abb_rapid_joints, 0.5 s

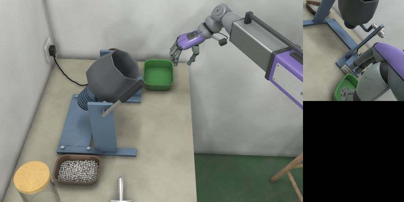R joints 63 87 182 44 -78 -84, 480 -548 191, 14 1 -99, 96 24 14, 40, tips 15 20 122, 21 75 123, 4 75 123, -12 76 120, -27 77 107. Torso joints 660. Camera 575 469 1010, 1 -70 -71, -100 -4 2
MoveAbsJ [63.2,87.0,182.0,44.4,-77.6,-83.8], vmax, fine, tool0;
g_MoveTo 40.2;
Set_thumb [15.2,19.6,121.9];
Set_index [21.2,74.9,123.1];
Set_middle [4.1,74.9,122.8];
Set_ring [-12.4,76.1,119.8];
Set_little [-27.2,77.0,107.3];
Set_torso [659.8];

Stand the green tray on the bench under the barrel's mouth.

MoveAbsJ [67.2,80.5,274.5,50.3,-75.7,-94.6], vmax, fine, tool0;
g_MoveTo 40.4;
Set_index [21.2,75.1,123.1];
Set_middle [4.1,74.7,123.0];
Set_ring [-12.4,75.9,119.8];
Set_little [-27.1,77.0,107.4];
